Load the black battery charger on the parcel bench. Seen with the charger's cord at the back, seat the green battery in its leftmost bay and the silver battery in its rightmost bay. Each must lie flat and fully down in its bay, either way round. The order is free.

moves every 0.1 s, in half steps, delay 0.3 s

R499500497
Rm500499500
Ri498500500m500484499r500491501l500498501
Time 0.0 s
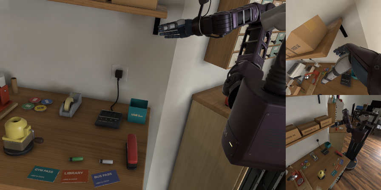C527 R523535458405529494499517599081t513490603i518589604m503590605r489590602l476588586e618515475

Ri496500500m500463488r500464495l502480506
Ri496500500m501453468r502446473l505455497
Ri497500500m502464463r502456456l506448473
Rm501484473l503467461
Rm501496488l502489470
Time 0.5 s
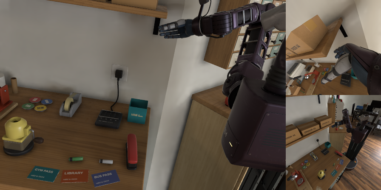C527 R523535458405529494499517598073t513490603i515589604m503562599r489566601l477576590e618515475

Rm500499494l500500486
Rm500500496r500501496l501500495
R497502498r500500498l501500498
R497508501494500498500r500500498l500500499
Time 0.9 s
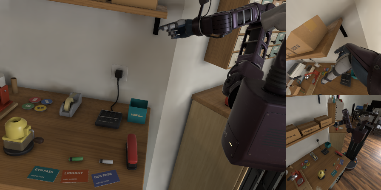C527 R523535458405529494499517598061t513489603i513589604m505537566r491533560l482532554e618515475

R499518504485500494500r500500499l500501499e505512513
R503530509473498489500e509522518
R504544508463496487500e512530525
R504554505450496485500r500501499e511540534
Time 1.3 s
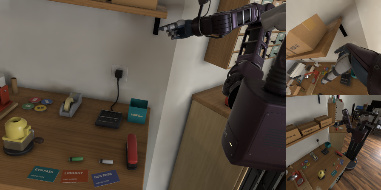C527 R523536458405530493499520598061t513489603i513589604m505537563r491533557l482532551e618515476

R504562498439492483500e509548540
R503566485427488482500e509558544
R503562471417486483500e504566548
R500552457406484485500e497576551
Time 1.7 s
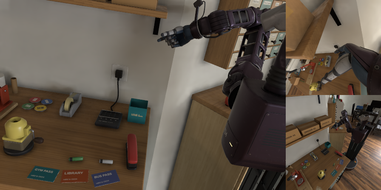C527 R524546460408534481500547588061t513489603i513589604m505537563r491534556l482533550e620520480

R495538443397480488500e491584552
R489520434389478490500e481588550
R483498433383480491500e468594548
R475478437380482489500e455594545
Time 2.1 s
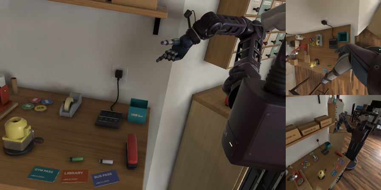C527 R525557453415524454500589546061t513489603i513589604m505537563r491534556l482533550e621533490

R464464449379486486500e443592538
R451458462378490480500
R436464474381496473500
R420482480390500462500
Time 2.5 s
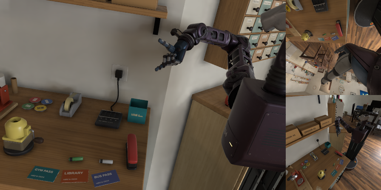C527 R522554440422483439505594467061t513489603i513589604m505537563r491534556l482533550e615551499

R406504478403504451500
R399530468415504440500
R398558455429504430500e392540488
R405582441448504424500e399504482
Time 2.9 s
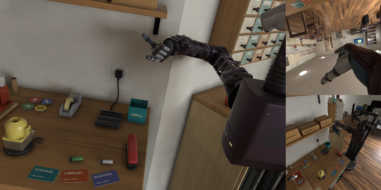C527 R508548436417459463521540411061t513489603i513589604m505537563r491534556l482533550e599567504

R419602426468504418500
R441622416482502416500e406482471
R462630417496500417500e414484466
R485632422508498421500
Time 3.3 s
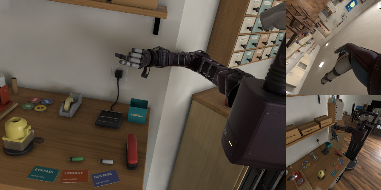C527 R487562427403491478523485404061t513489603i513589604m505537563r491534556l482533550e578575502

R505628431517498425500
R523618445523498431500
R531602461524498439500
R537588474526498447500
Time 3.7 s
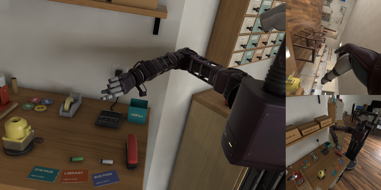C527 R481589412413544479511474404061t513489603i513589604m505537563r491534556l482533550e559572495

R536572486525498456500e465472469
R533558494523498462500e474468475
R528542497519500472500e480474479
R520530499513500480500e487484487
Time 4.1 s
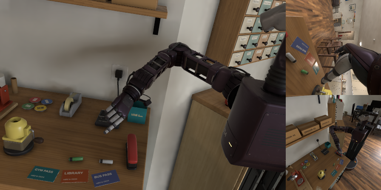C527 R487611405438577488504488401061t513489603i513589604m505537563r491534556l482533550e548565488

R513516499508500488500e491490489
R506506499
hold
hold
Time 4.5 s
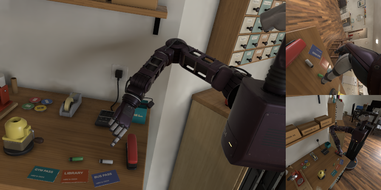C527 R492619406453588498503499400061t513489603i513589604m505537563r491534556l482533550e544560483

hold
hold
R502498497
R503498495
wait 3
R498522499t500510501i500490501
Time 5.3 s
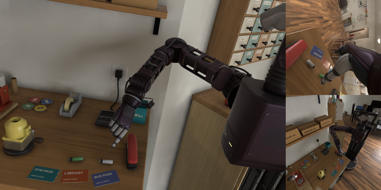C527 R493620405454589498503500400061t513489603i513589604m505537563r491534556l482533550e543560483

R496548499t500512501i500489501
R490576500t500514501i500486501
R487588501t500512500i500487500
R490580500t500512500i500487500
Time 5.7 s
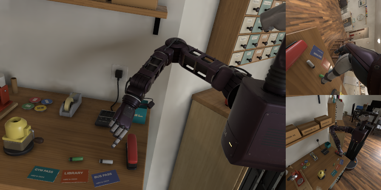C527 R493621405454589498503500400058t513491604i513586605m505537563r491534556l482533550e543560483

R496562499t500502500i500499500
R498534499t500511499i500491499m500500499r500500499l500500499
R501512498t500503500i500496500m501500500r500499500l500499500
Rt500503500r500499500
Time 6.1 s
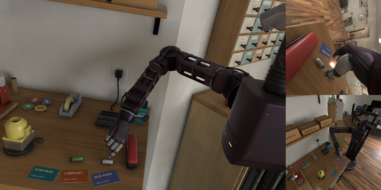C527 R490637406454589498503500400032t513508605i513568605m505537563r491534556l482533550e540570481

R502498497501500498500t500504500i500495500r501500500l500500501
Rt501516497i502484497m500500498r500501498l500501498
Rt500505499i500496499m499500500r500501500l500501500
Rt500497500i499506500
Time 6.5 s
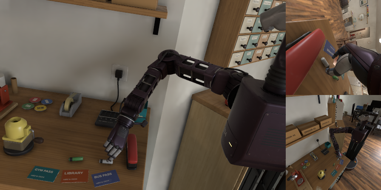C527 R490641406454589498503500400023t513514604i513563605m506537562r492533556l482532550e539573480

R499506497t499499502i498501502r500500501
R493520493i499499501
R490528493t500504500
R490528493501500503500t500507500i501494500e491512489
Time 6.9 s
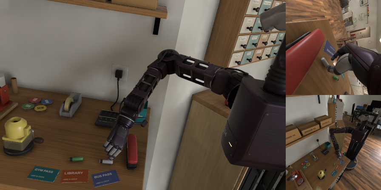C527 R490641406455589499503500400013t513521603i513557604m505537562r492534555l482533549e539572480

R496522495t500506500
R498516496t500505500i500495500
Rt500505500i500494500
R501502498t500502500i500498500
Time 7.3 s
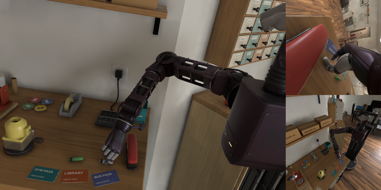C527 R488646405454589499503500400010t513523605i513555605m505537562r492534555l482533550e537575478

Rt501506498i501494498
Rt501510496i502490496m500500497r500500498l501500498
Rt501507497i501493497
Rt501506498i501495498r500500497
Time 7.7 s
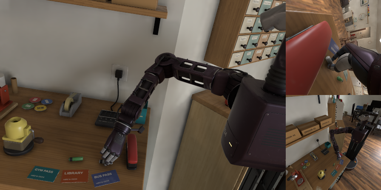C527 R488648405454589499503500400004t512527605i513551606m505537562r492534555l482533550e537576477

Rm500500497l500500498
Rr500500498l500500498
Rt500505499m500500497r500500498
hold
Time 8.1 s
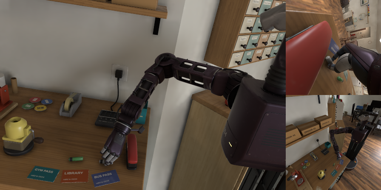C527 R488648405454589499503500400003t513528604i513550605m505537560r492534553l482533548e537576477

hold
R501490498
R501480498500502500500
R503464499500512500500
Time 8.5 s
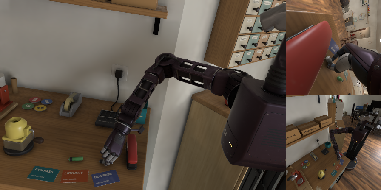C527 R488648405454589499503500400004t513528604i513550605m505537557r492534551l482533546e537576477

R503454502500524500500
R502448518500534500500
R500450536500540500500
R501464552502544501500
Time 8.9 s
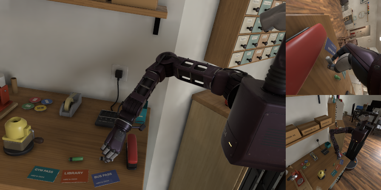C527 R488643405454589501498500400004t513528605i513550605m505537556r492534551l482533546e537575478

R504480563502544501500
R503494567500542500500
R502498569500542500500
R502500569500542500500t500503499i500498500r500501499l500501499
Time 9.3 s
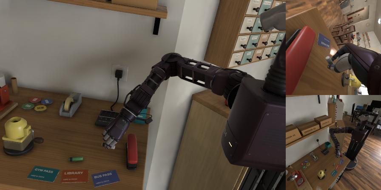C527 R488635414456589514470500404004t513528605i513550605m505537556r492534551l482533546e544576484

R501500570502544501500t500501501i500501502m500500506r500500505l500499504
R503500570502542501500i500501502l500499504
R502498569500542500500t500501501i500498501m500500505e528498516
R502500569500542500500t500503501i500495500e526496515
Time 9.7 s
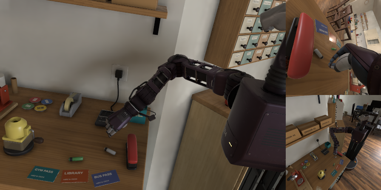C527 R489635428462589526444500417000t513533603i514545604m505537556r492534551l482534546e552579490

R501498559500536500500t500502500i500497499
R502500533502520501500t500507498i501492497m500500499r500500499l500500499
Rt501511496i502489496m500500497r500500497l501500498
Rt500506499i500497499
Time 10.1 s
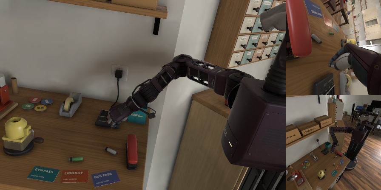C527 R489635443471589536422500437000t513534605i514545606m505537562r492534556l482533550e558579494

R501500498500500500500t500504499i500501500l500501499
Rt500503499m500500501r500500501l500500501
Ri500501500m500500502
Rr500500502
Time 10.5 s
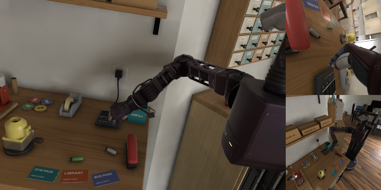C527 R489635446473589538419500441000t512533605i514541605m505537560r492534553l483533548e559579495

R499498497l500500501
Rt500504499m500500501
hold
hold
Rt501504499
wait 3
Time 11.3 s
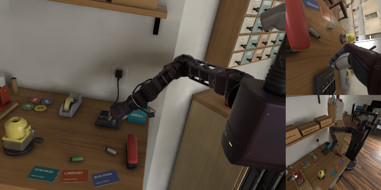C527 R489635446473589537419500441000t512533605i515542605m505537562r492534555l482533550e559579495

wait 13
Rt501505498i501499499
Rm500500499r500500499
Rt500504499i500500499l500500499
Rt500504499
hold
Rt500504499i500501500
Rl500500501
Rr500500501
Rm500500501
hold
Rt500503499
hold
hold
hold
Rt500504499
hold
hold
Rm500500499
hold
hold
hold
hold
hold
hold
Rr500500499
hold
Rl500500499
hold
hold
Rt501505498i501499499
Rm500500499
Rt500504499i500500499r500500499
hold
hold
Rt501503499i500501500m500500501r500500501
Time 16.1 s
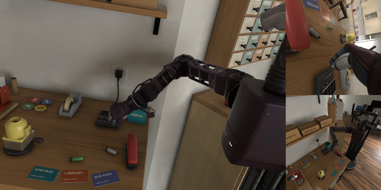C527 R489635446473589537419500441000t512533605i515542605m505537560r492534553l482533549e559579495

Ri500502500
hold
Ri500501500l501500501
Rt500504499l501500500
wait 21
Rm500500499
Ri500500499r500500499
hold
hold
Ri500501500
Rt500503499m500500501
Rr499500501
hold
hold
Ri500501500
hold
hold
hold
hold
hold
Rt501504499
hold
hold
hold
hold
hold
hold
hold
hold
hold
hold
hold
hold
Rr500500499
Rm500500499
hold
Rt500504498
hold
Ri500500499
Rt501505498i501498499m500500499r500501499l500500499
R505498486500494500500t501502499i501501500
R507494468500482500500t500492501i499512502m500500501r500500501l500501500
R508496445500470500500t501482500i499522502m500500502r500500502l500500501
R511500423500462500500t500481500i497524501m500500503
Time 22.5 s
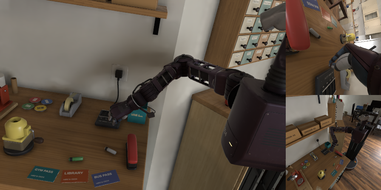C527 R489635446473589537419500441000t511533604i515541605m505537560r491534554l482533549e559579495

R513512412501458498500i498518499l500500501
R513524412499458497500t500495500i498506498r500500501
R512530426498464499500
R508528445498472499500
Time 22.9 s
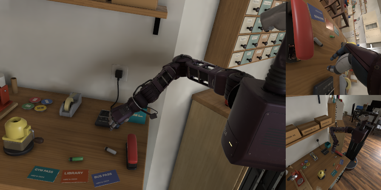C527 R490634436466589532431500428016t512519605i514558607m505537562r491534555l482533549e557579493

R507518468500482500500e487502491
R503508485500490500500
Rt501501500i500499500
hold
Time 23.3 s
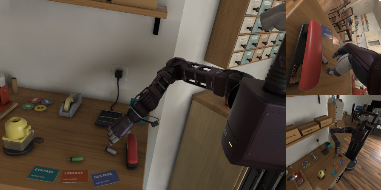C527 R492640421461589523451500413024t512514604i513564605m505537563r491534555l482533550e550582489

R501498498
R501502498t500505500i500495500
R494514498
R487528498t500505500i500494500
R487532498t500504500i500494500
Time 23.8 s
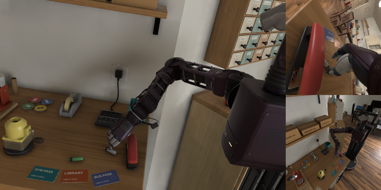C527 R492641420460589521455500411023t513515604i513564605m505537563r491534556l482533550e549582488

R491528499t500504500i500494500
R497518498t500504500i500494500
R499510497t500505500i500494500
R501504498i501494500
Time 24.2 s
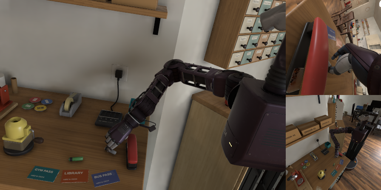C527 R490645420460589521455500411015t513520605i513558606m505537563r491534556l482533550e548584487

Rt500505500i501494500
Rt500505500i501494500
Rt500503499i500495498
Rt500507497i501491496m500500498r500500498l501500499
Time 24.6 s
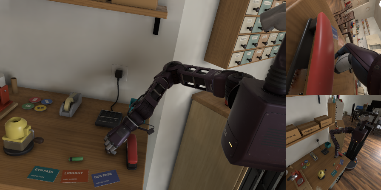C527 R490648419460589521455500411006t513525605i513551606m505537563r491534556l482533550e548586486

Rt501512496i502488495m500500497l501500498
Rt501509497i501492497r500500497
Rt501507498i501495498m500500497l500500498
Rr500500498l500500498
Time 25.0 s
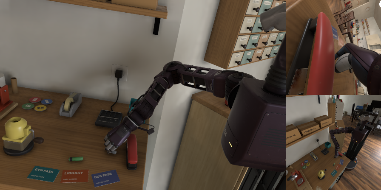C527 R490648420460589521455500411004t512525605i513548606m505537562r491534555l482533549e548586486

Rm500500497r500500498
Rr500500498l500500498
R501492498
R501482498m500500498r500501498l500501499
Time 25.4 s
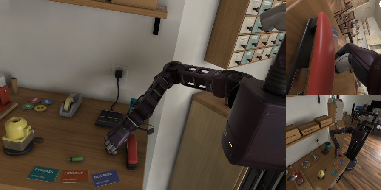C527 R490648420460589521455500411004t513526604i513548605m505537558r492534552l482533547e548586486

R502466501500506500500
R502452504500516500500
R499446519500528500500
R500450539500536500500
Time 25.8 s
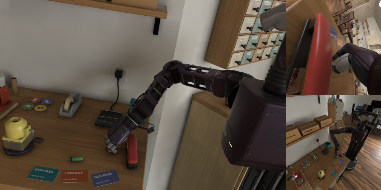C527 R490646420460589521454500411004t513526604i514548605m505537556r492534550l482534545e548585487

R500462558500540500500
R501482570500542500500e529486522
R499494577502542501500
R497498575502542501500
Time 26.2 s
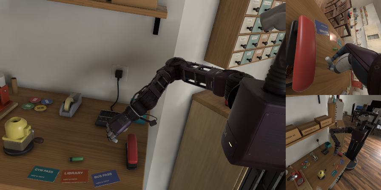C527 R490636426465589528438500422004t513526604i514548605m505537555r492535549l482534545e550582489

R497498575500544500500
R498500578500544500500
R499500577500542500500
R499498577502542501500
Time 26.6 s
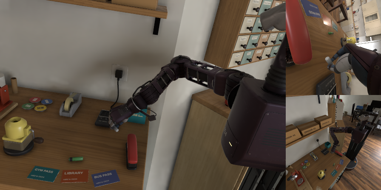C527 R490635441474589537418500443004t513526604i514548605m505537555r492535549l482534545e556580493

R499500577503542499500
R499502577501542498500
R498506571500542500500
R498512567502542501500e500496500
